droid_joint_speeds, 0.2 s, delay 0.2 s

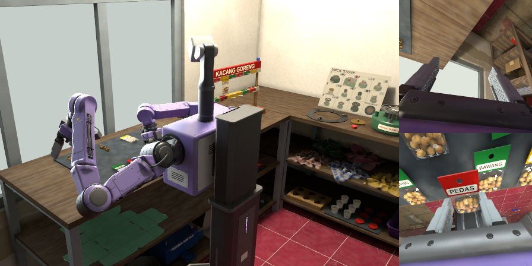R joints 85 28 96 105 67 123 38, 361 -35 837, -41 1 -91, -1 -100 0, 50. L joints 154 106 72 132 -33 -150 104, 356 445 1030, 47 17 -87, -34 94 0, 94. Torso joints 609. Base. Camera -858 1111 1621, 60 -71 -37, -76 -65 1

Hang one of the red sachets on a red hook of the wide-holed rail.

[0.07, 0.76, 0.03, 0.39, -0.21, 0.15, -0.47, 0.49, 0.02, 0.07, -0.05, 0.05, -0.08, 0.03, -0.04, 0.00, 0.022, 0.000, 0.000, 0.00]
